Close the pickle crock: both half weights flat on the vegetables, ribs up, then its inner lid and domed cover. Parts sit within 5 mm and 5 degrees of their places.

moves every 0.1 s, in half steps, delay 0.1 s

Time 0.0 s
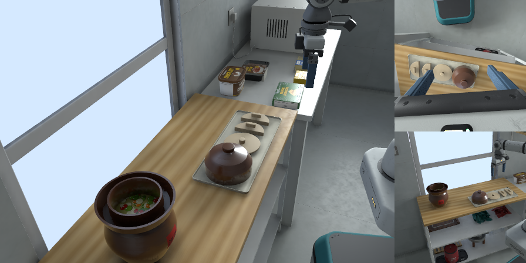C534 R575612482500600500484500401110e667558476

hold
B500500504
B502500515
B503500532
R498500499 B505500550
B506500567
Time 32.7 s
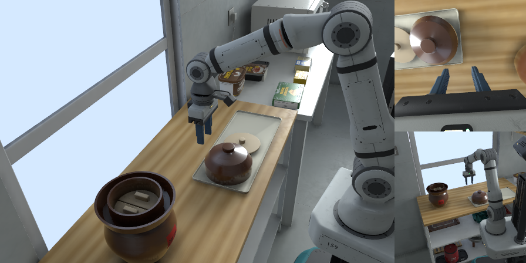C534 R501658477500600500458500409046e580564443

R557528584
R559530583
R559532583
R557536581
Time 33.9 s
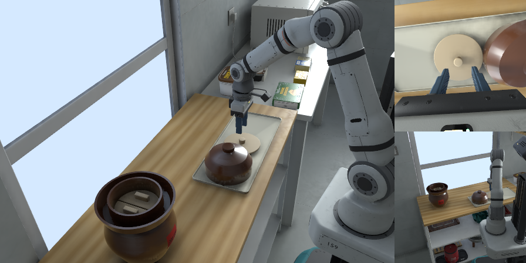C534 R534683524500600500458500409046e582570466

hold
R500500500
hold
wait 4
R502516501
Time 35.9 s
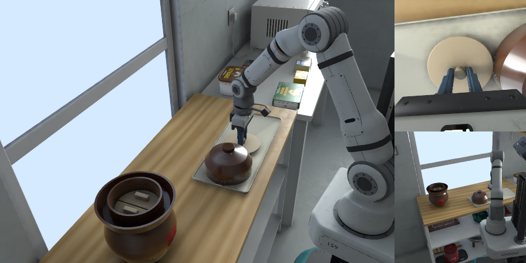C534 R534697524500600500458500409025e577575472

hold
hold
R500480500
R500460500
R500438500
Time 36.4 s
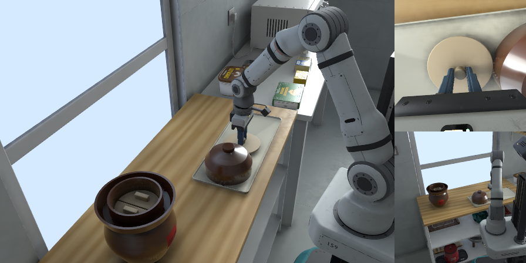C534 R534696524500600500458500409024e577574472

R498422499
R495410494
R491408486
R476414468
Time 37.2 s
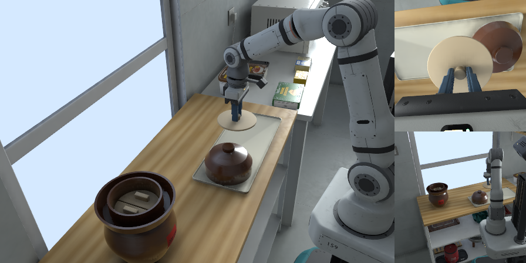C534 R527664513500600500458501409024e586565455

R440456419
R441462417
R441464417
R438468415
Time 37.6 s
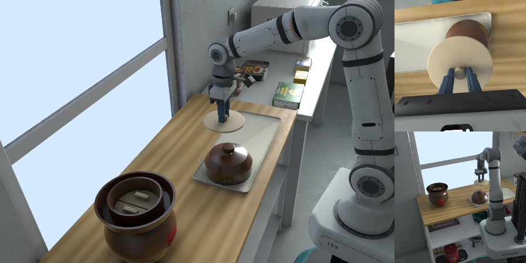C534 R515654496500600500458501409024e586563447

R439472413
R439474413
R438476415
R437478414
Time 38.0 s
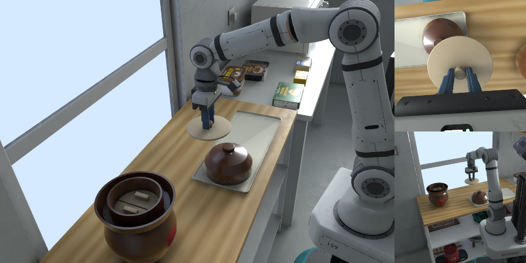C534 R503649480501600500458501409024e583563442

R437482414
R438484412
R438486412
R438486412
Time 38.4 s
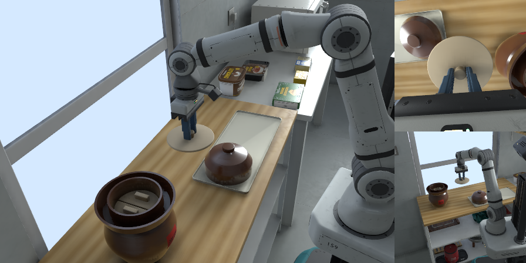C534 R490644461500600500458501409024e576565438

R438488412
R438492412
R435496413
R436498411
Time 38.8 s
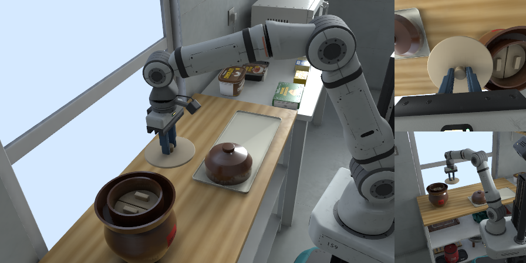C534 R476642442500600500458501409024e566569433

R439502413
R443506419
R449512431
R462514447
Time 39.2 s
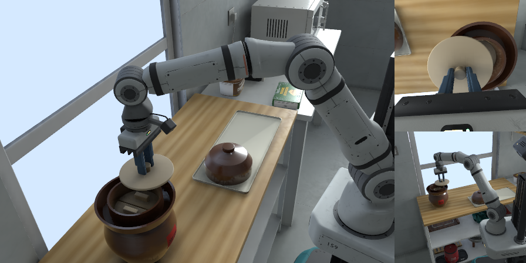C534 R463642423501600500458501409024e553577426

R476512465
R489504485
hold
hold
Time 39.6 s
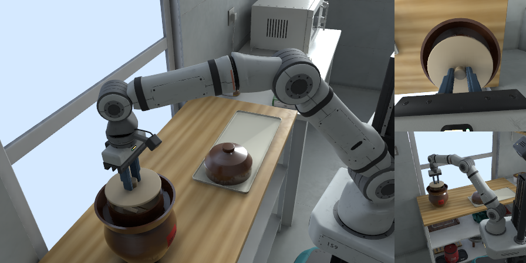C534 R455645413500600500458500409024e547582422

hold
R500510500
R500522500
R500526500
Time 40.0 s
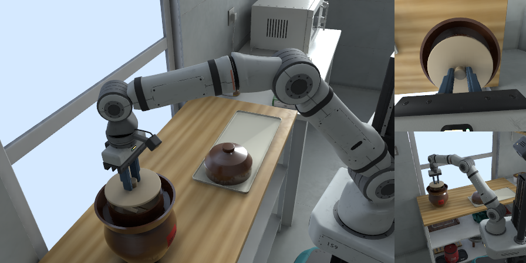C534 R455645413500600500458500409024e547582422

R502524501
R503518500
R500512500
R500506500
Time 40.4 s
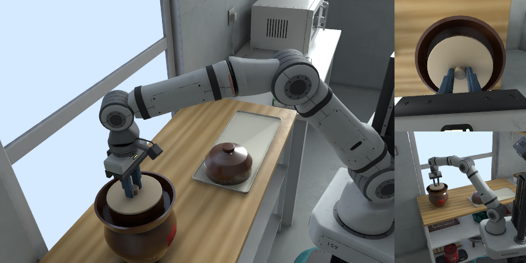C534 R455652413500600500458500409024e547582422

hold
hold
R500498500
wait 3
R500500500500500500510
hold
hold
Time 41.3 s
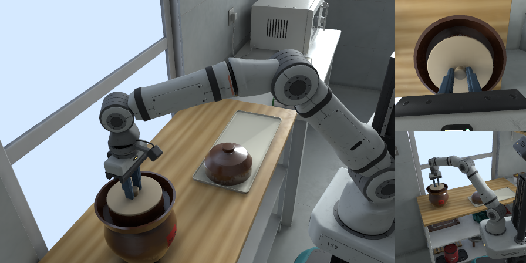C534 R455652413500600500458500409024e546582422

hold
hold
hold
R502494501
R502478501
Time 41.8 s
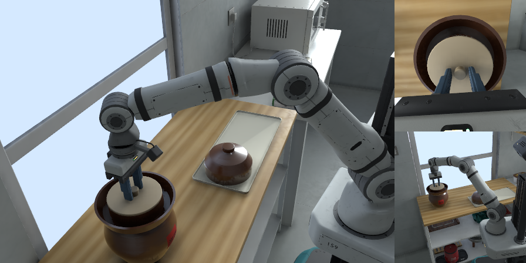C534 R455652413500600500458500409034e546582422

R509466512500500500532
R528464536
R549470558
R562478575
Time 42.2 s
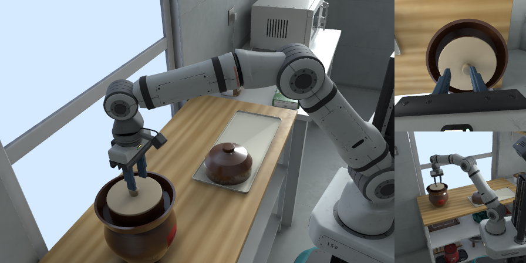C534 R458647416500600500458500409039e550579424

R567492581
R569502582
R570506581
R568510580
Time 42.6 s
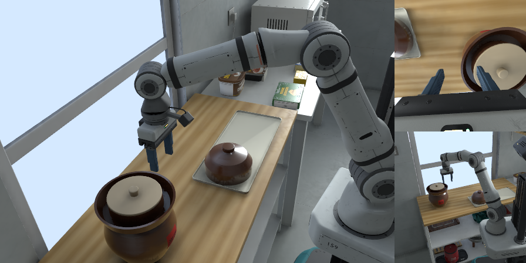C534 R474645435500600500458500409066e563570430

R567514581
R567518581
R567520581
R567524581
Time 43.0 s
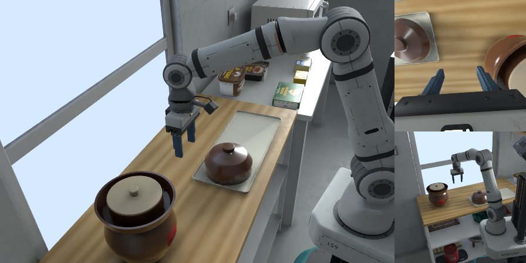C534 R488648453500600500458500409066e575565435

R566526578
R565530577
R565534577
R565538577
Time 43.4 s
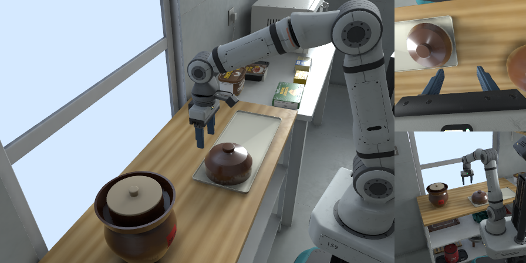C534 R503655470500600500458500409066e583563439

R561540572
R554542565
R544540555
R532532541
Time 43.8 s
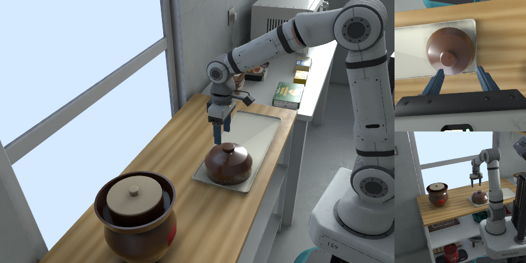C534 R514662483500600500458500409066e586562443

R521522525
hold
hold
hold
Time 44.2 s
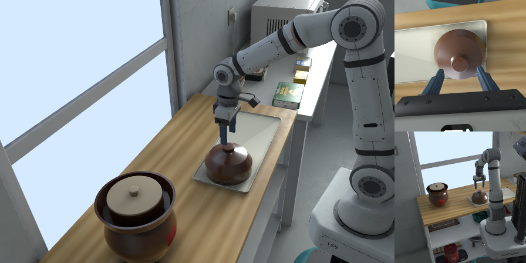C534 R519667489500600500458500409066e586563446

R500500500
hold
R502514501
R502530501
R502540501
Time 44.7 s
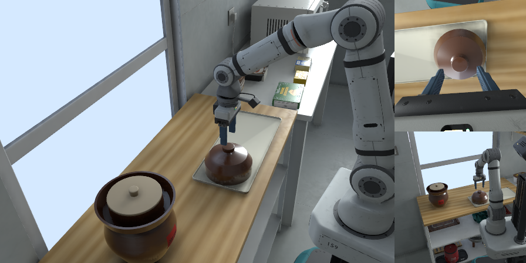C534 R519668489500600500458500409066e586563446

R502540501500500500488
R500536500
R500530500
R500520500
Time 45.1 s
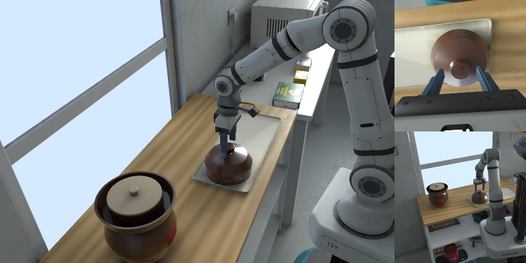C534 R519676490500600500458500409066e582564448

hold
hold
R500498500500500500460
R500500500500500500460
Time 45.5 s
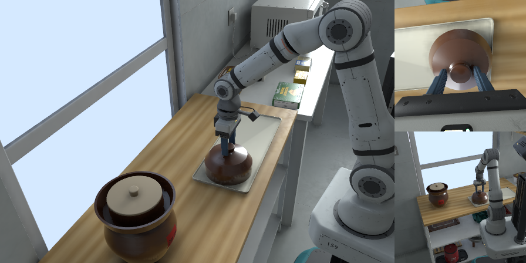C534 R519679490500600500458500409054e581565449

R500500500500500500460
R500500500500500500490
R500500500500500500490
R500500500500500500490
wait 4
R500482500
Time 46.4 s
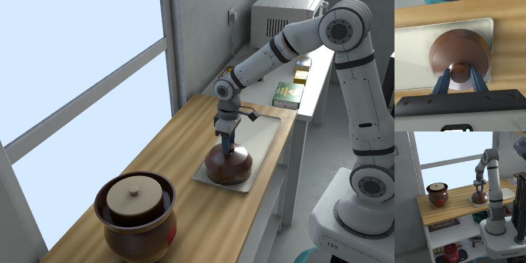C534 R519679490500600500458500409040e581565449

R498462499
R495436494
R489416487
R481404479
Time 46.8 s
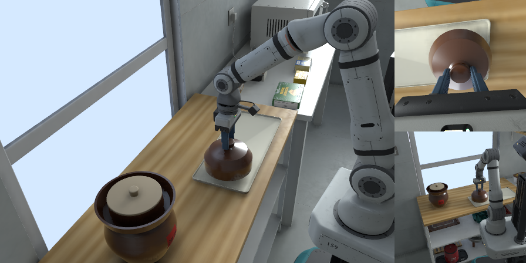C534 R519672489501600500458500409040e584563447

R474404468
R464410458
R458416452
R453424446
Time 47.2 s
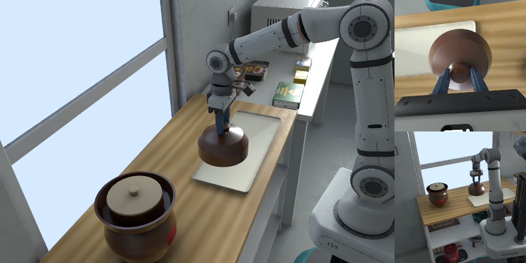C534 R513652483501600500458500409040e589561441

R448428439
R444436434
R444442431
R442448430
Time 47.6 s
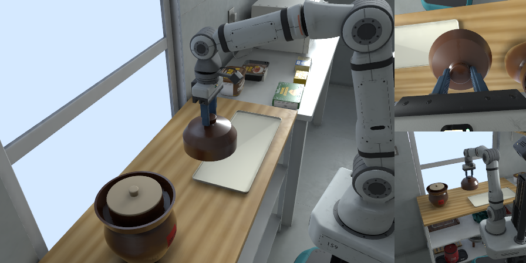C534 R502637470501600500458500409040e587561438

R439452428
R438458425
R437464424
R437468424
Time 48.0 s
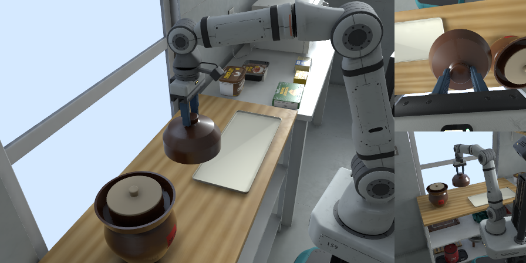C534 R491628456501600500458501409040e580563436

R435470423
R434474422
R434480422
R435488420
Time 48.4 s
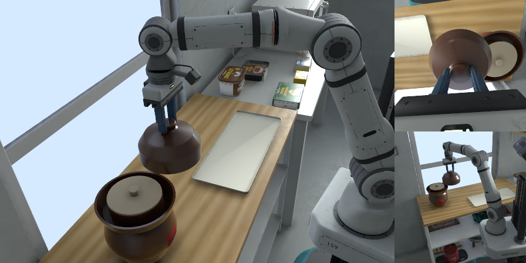C534 R475621437501600500458501409040e567568432

R436494421
R440500426
R446508435
R460512453
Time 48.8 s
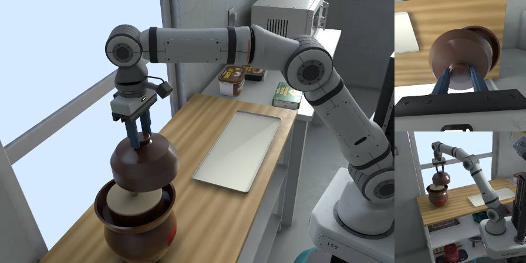C534 R461620420501600500458501409040e552578426

R475512469
R489504487
hold
hold
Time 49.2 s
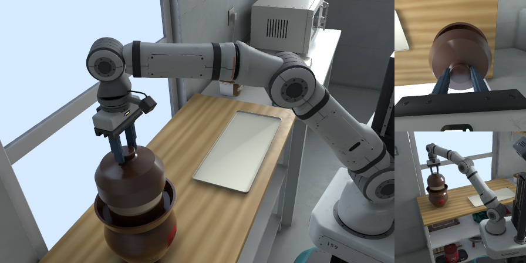C534 R455623413500600500458500409040e545584422

hold
hold
R503512500
R504528498
R503536500
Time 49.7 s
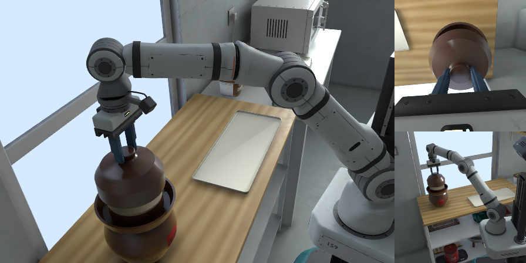C534 R455624413500600500458500409040e545583422

R502538501
R502540501
R503540500
R503536500
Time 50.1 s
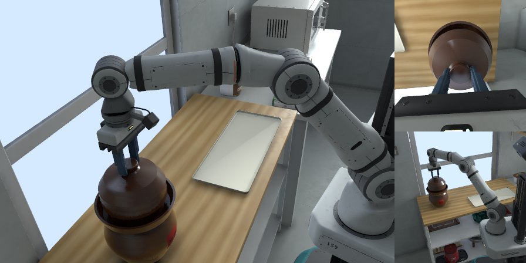C534 R455633413500600500458500409040e547582422

R502528501
R500520500
R500512500
hold
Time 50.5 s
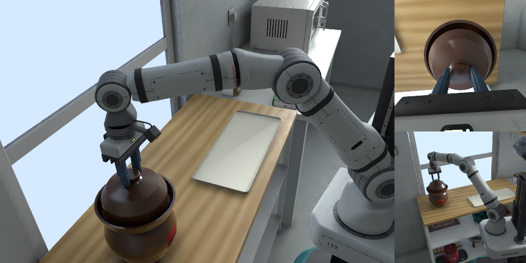C534 R455640413500600500458500409040e548581422

R502502501
hold
hold
R500496500
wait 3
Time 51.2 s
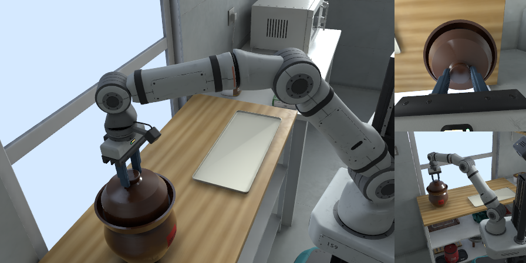C534 R455641413500600500458500409040e547581422

R502500501500500500514
hold
hold
R500500500
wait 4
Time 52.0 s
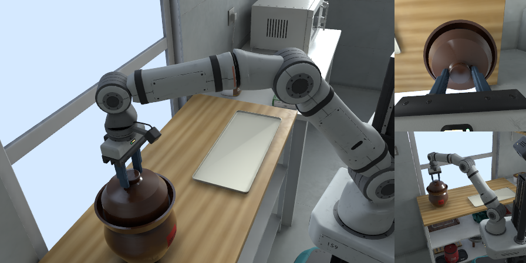C534 R455641413500600500458500409051e547581422

R500498500500500500508
R500490500
R502476501500500500540
R507454500500500500540
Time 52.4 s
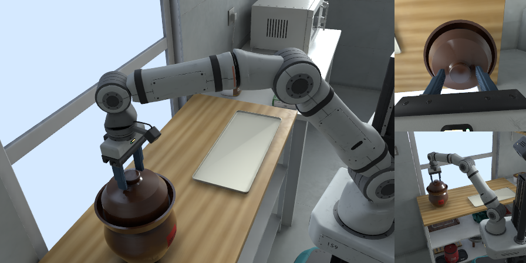C534 R455640413500600500458500409062e547581422

R513436502500500500539
R539440504
R570454506
R590466509
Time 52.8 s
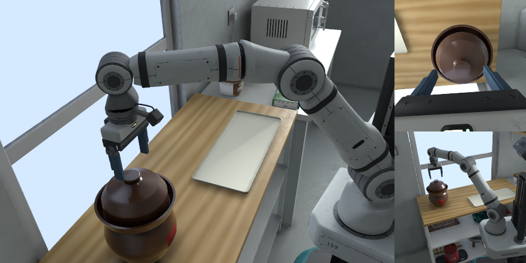C534 R459629413500600500458500409098e551578423

R596476511
R592484510500500500500
R586484508
R567486507
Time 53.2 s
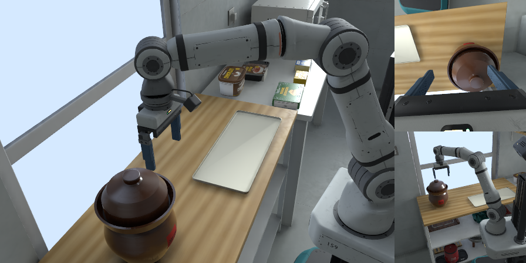C534 R477624415500600500458500409110e571566425

R546490504
R525496503
R510498500
hold
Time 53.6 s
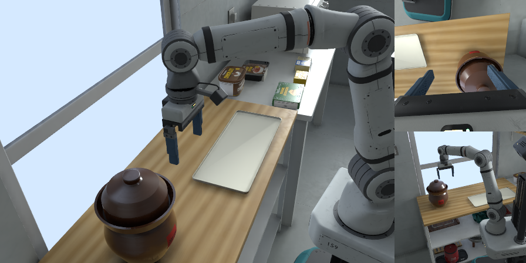C534 R490621416500600500458500409110e582562426

hold
hold
hold
hold
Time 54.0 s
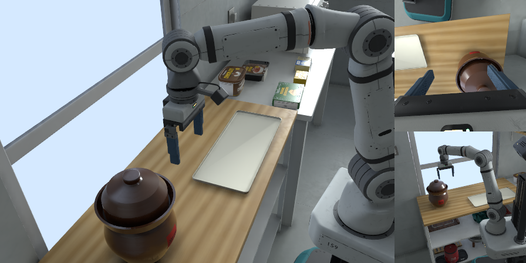C534 R490621416500600500458500409110e583562426

hold
hold
hold
hold
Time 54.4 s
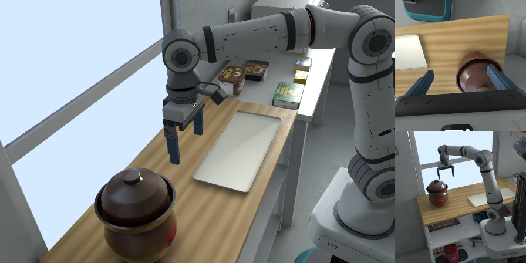C534 R490621416500600500458500409110e582562426

hold
hold
hold
hold
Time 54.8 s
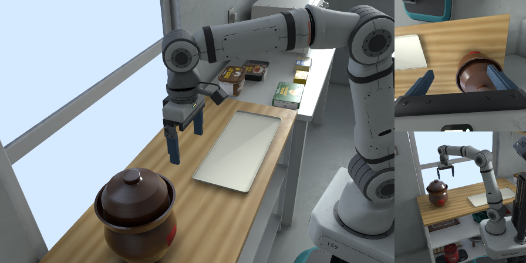C534 R490621416500600500458500409110e582562426

done
